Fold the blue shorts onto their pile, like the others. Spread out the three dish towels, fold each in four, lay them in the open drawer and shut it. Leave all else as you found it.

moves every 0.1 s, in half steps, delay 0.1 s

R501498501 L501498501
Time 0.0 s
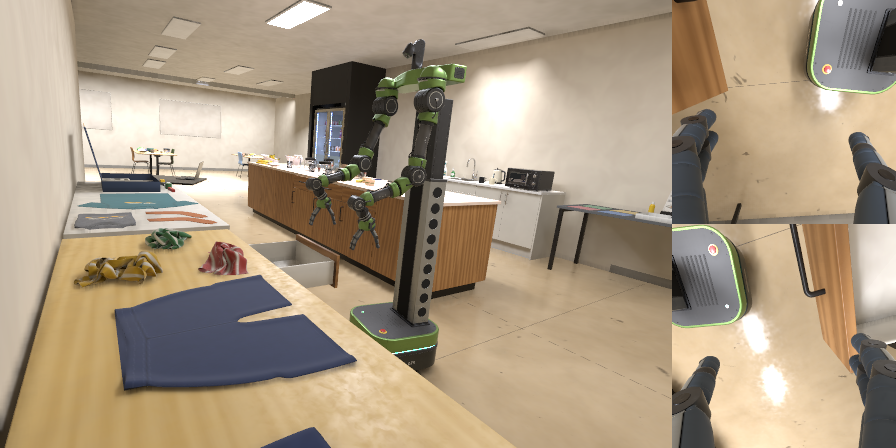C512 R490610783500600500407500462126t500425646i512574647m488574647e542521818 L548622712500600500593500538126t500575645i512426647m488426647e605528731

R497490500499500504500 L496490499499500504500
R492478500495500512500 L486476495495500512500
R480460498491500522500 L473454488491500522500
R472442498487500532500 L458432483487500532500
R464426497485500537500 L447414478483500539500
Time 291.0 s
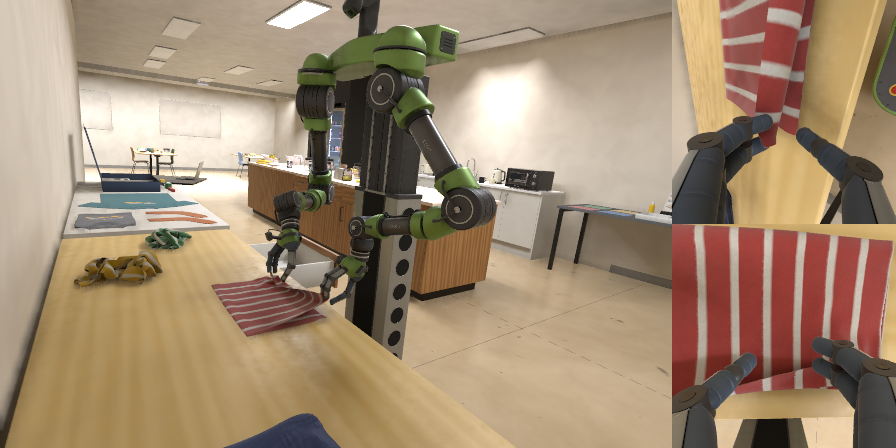C512 R460603537477597490440494580055t500464646i512536647m488536647e488548640 L504610514441572463561570538024t500521646i512480647m488480647e583528470

hold
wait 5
R500500503
hold
hold
R495504509t500496500i500504500m500504500
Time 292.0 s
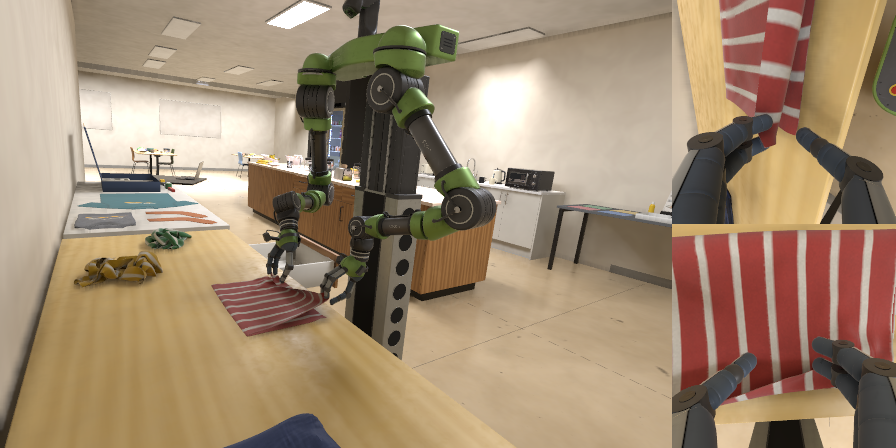C512 R460603536478597489444497583055t500464646i512536647m488536647e488548639 L504610514441572463561570538024t500521646i512480647m488480647e583528470

R492510514501502499500m500503500
R488516519501502496500t500493500i500507500m500507500
R490518520503502494500t500496500i500503500m500503500
R488518519503502494500t500492500i500507500m500508500
R488518522503502494500t500496500i500504500m500504500
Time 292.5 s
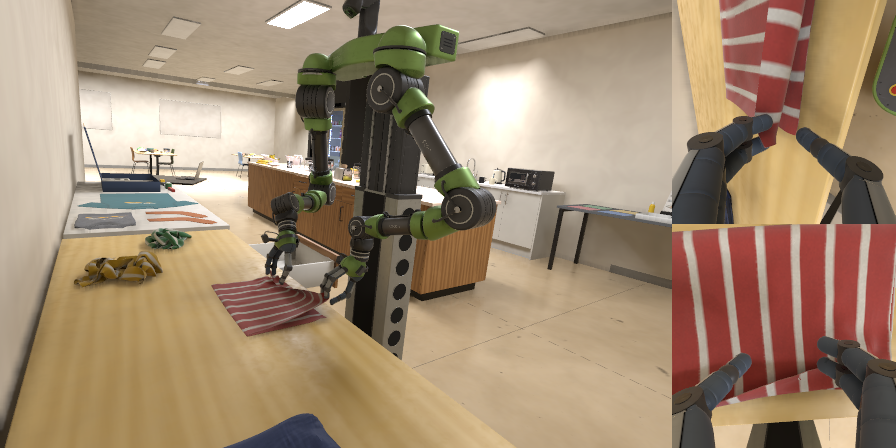C512 R459605538480597490444497583067t500458646i512541647m488541647e490547640 L504610514441572463561570538024t500521646i512480647m488480647e583528470

R487518520503502494500t500492500i500509500m500508500
R488520522503502494500t500496500i500505500m500504500
R488520522503502494500t500492500i500508500m500508500
R488520522503502494500t500495500i500505500
R487518520503502494500t500492500i500508500m500509500
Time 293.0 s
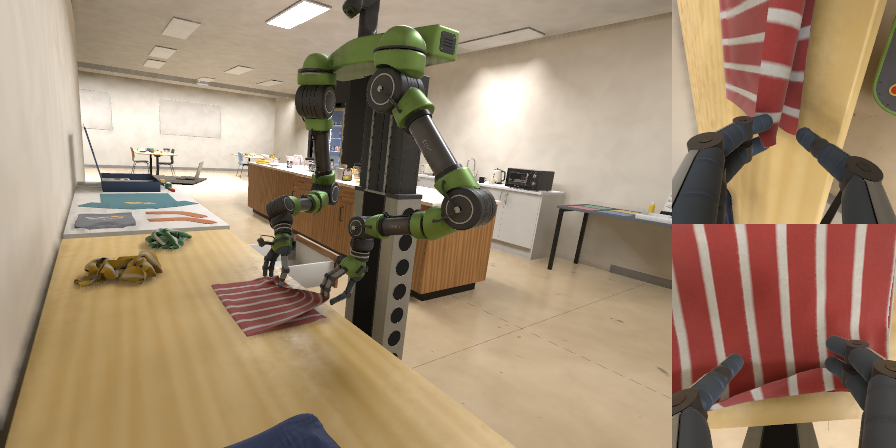C512 R457609542483598492445498584084t500449646i512550647m488550647e493547639 L504610514441572463561570538024t500521646i512480647m488480647e583528470

R487518520503502494500t500495499m500505499
R490520520503502494500t500492499i500508499m500507499
R492524520504502493500i500505500
R492528520505502491500t500493500i500507500m500507500
R495532520508502488500t500497500i500503500m500504500
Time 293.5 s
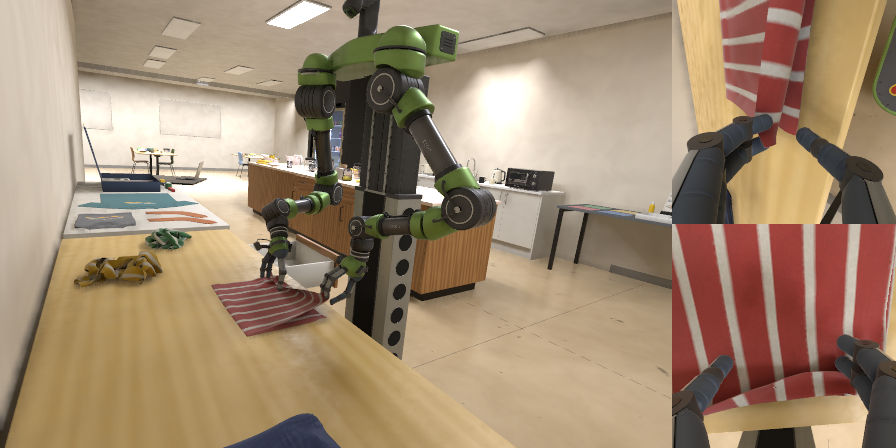C512 R454613547488599494447498585107t500437645i512561647m488561646e496547638 L504610514441572463561570538024t500521646i512480647m488480647e583528470

R502528521507500490500t500496500i500504500m500505500
R511524521505500491500t500497500i500503500
R522516523
R531508526503500497500
R537504528
